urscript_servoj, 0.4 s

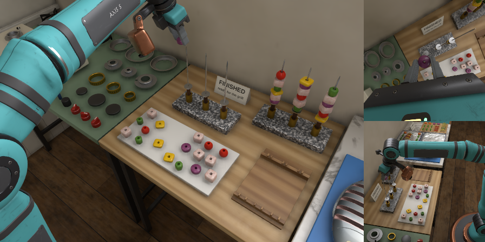R joints -9 2 85 -10 75 -151, 745 66 295, 34 -12 -93, -32 -95 0, 30. Camera 120 -371 737, 55 41 -73, 54 -84 -6
servoj([-0.1500, 0.0389, 1.4783, -0.1751, 1.3004, -2.6419])
rq_move(185)

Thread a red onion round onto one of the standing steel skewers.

servoj([-0.1387, 0.0603, 1.4753, -0.1615, 1.2692, -2.6867])
rq_move(189)
